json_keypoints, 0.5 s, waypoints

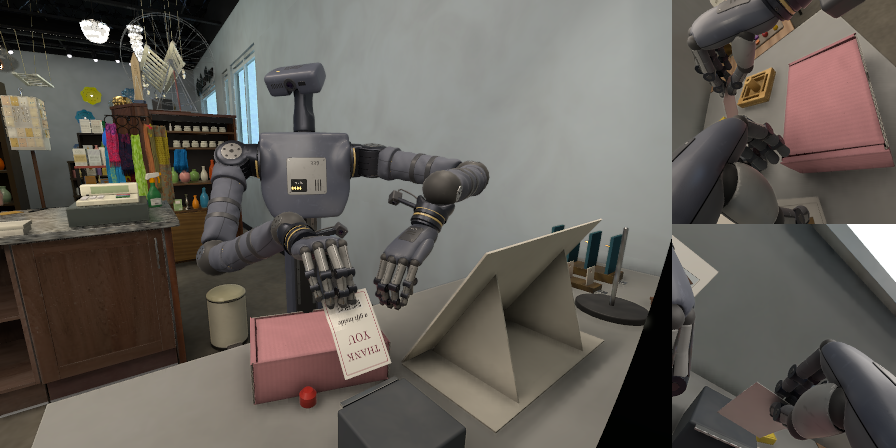R 700 15 1047, 67 22 -71, 67 22 71, 0, tips 15 41 124, 21 51 125, 4 51 125, -13 47 122, -28 49 109. L 597 136 998, 0 0 -100, -52 85 0, 55, tips 15 -12 124, 21 -82 125, 4 -82 125, -13 -82 121, -28 -85 109. Base. Camera 1146 -72 1262, -96 15 -21, 16 99 0
{"right": {"points": [619.4, -11.2, 1132.1, 693.4, 12.7, 1040.1, 706.8, 17.1, 1054.3], "thumb": [15.2, 40.6, 124.0], "index": [20.9, 50.8, 125.3], "middle": [3.8, 51.0, 124.9], "ring": [-12.9, 46.5, 121.9], "little": [-27.6, 48.8, 109.0]}, "left": {"points": [597.2, 136.2, 1118.0, 577.0, 168.1, 998.0, 616.3, 103.7, 998.0], "thumb": [15.2, -11.6, 124.2], "index": [21.4, -82.0, 125.1], "middle": [4.0, -82.0, 125.1], "ring": [-12.9, -82.3, 121.5], "little": [-27.6, -84.6, 109.1]}, "base": [0.0, 0.0, 0.000]}

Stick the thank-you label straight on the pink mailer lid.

{"right": {"points": [498.3, -31.6, 1133.8, 575.6, -24.4, 1041.7, 589.7, -23.0, 1055.9], "thumb": [17.3, 60.0, 116.0], "index": [20.0, 39.1, 119.9], "middle": [4.9, 45.5, 122.1], "ring": [-12.9, 46.4, 121.9]}, "left": {"points": [596.8, 136.1, 1118.0, 576.8, 167.9, 998.0, 616.0, 103.8, 998.0], "thumb": [15.3, -11.5, 124.2], "index": [21.5, -82.1, 125.1], "middle": [4.1, -82.7, 125.1], "ring": [-12.9, -82.5, 121.5], "little": [-27.5, -84.6, 109.1]}}
